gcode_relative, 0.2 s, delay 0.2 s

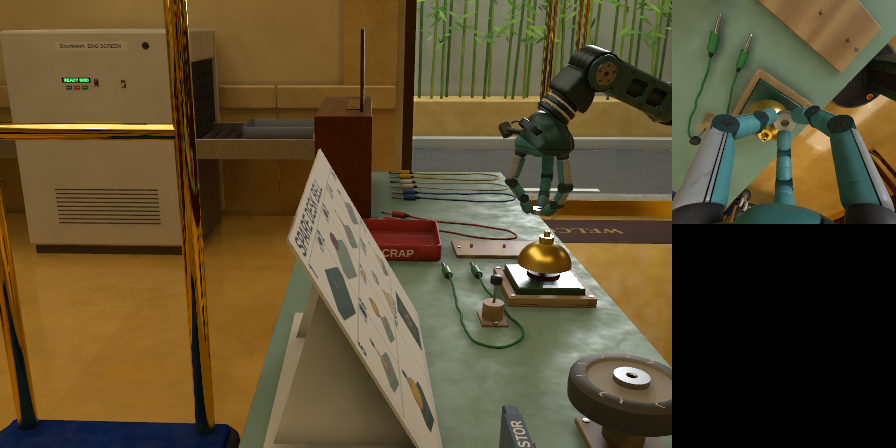R 507 -304 1016, 0 0 -100, -65 76 0, 22, tips 0 -18 152, 17 10 152, -17 10 152. Base. Camera 1592 106 1323, -75 -59 -29, -62 78 0

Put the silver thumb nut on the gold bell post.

G91 G1 X13.4 Y9.4 Z0.0 A0.0 B0.0 C0.0 S7.1
